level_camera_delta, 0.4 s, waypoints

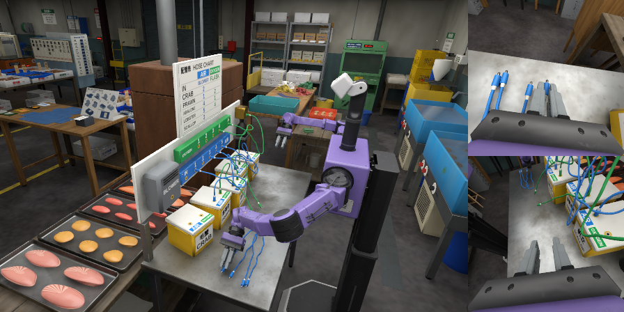R 306 701 1645, -35 64 -68, -89 -1 45, 28. L -12 893 851, -32 65 -69, -91 0 42, 11. Base. Camera 929, 1 43 90, 100 -3 0

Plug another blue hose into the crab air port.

R501500500 L506393530543485522489 B500500500
